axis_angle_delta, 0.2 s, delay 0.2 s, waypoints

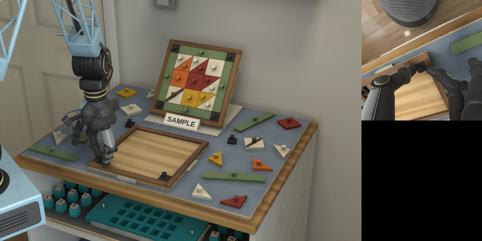R 440 144 53, 1 1 -100, -1 100 1, 22, tips 0 -24 176, 30 108 169, 0 21 178, -30 108 169. Base. Camera -130 -1101 864, 49 73 -47, 82 -57 -2

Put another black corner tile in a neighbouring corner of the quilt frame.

position: 0.0 0.1 1.3; rotation: 0.97 -0.23 0.04 0.1; gripper: 2.3; thumb: 0.0 -0.2 0.1; index: 0.0 0.2 -0.1; middle: 0.0 -0.2 -0.1; ring: 0.0 0.3 -0.2
base: 0.0 0.0 0.0
